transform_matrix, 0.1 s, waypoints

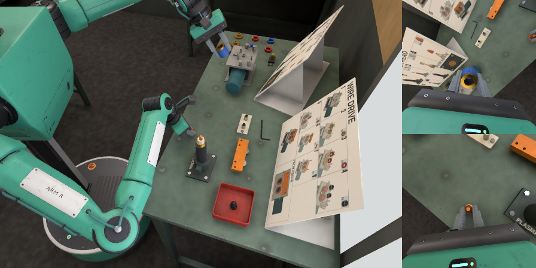R 557 7 18, 42 23 -88, 49 -87 1, 17. L 674 173 250, 52 -7 -85, -86 -9 -51, 35. Camera 621 -596 762, -2 62 -78, 100 2 -2
right matrix: 0.763 0.488 0.424 0.557 0.433 -0.873 0.226 0.007 0.480 0.011 -0.877 0.018; gripper: 0.017
left matrix: 0.038 -0.855 0.517 0.674 -0.994 -0.085 -0.067 0.173 0.102 -0.511 -0.853 0.250; gripper: 0.035

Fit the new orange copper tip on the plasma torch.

right matrix: 0.759 0.494 0.425 0.557 0.434 -0.869 0.236 0.007 0.486 0.006 -0.874 0.048; gripper: 0.000
left matrix: 0.040 -0.859 0.510 0.673 -0.994 -0.086 -0.067 0.173 0.102 -0.504 -0.857 0.251; gripper: 0.025
